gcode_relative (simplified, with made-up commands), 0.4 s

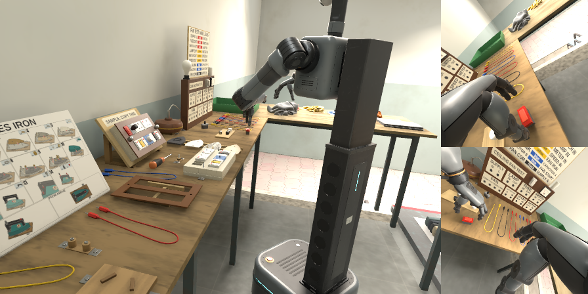R 541 -302 230, -2 0 -100, 94 34 -2, 96, tips 17 -13 122, 29 106 123, 6 107 125, -18 107 121. L 598 -66 78, 0 0 -100, -78 63 0, 71, tips 17 -3 124, 28 -91 125, 6 -91 125, -13 -40 66. Base. Camera -713 1159 463, 76 -58 -30, -60 -80 6

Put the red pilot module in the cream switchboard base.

T2 G91 G1 X0.1 Y0.6 Z-19.8 A0.0 B0.0 C0.5 S62.6
T2 M100 (thumb) 0.5 -3.1 -0.2
T2 M100 (index) -0.8 6.6 0.1
T2 M100 (middle) 0.0 5.1 0.0
